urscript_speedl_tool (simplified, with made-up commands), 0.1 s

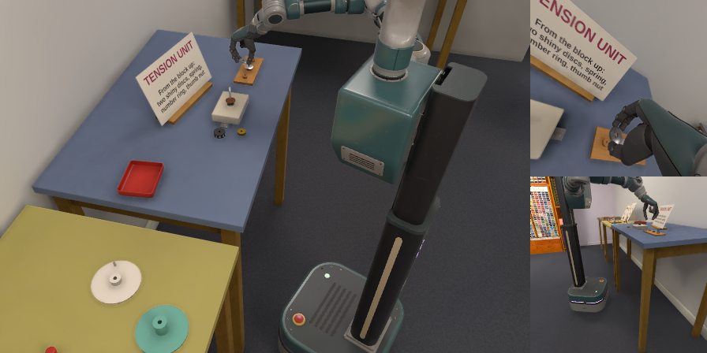R -61 826 1345, 1 100 -1, -87 1 50, 25, tips 15 28 124, 23 67 125, 6 68 125, -10 41 60, -21 40 54. Base. Camera 1798, 1 72 69, 100 -1 0

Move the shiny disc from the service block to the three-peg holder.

speedl(in_tool([-0.025, 0.011, 0.119, 0.00, 0.00, 0.00]), a=5)
rq_move(228)
set_thumb([0.000, 0.000, 0.000])
set_index([0.000, 0.000, 0.000])
set_middle([0.000, 0.000, 0.000])
set_ring([0.000, 0.000, 0.000])
set_little([0.000, 0.000, 0.000])
set_base([0.000, 0.000, 0.00])
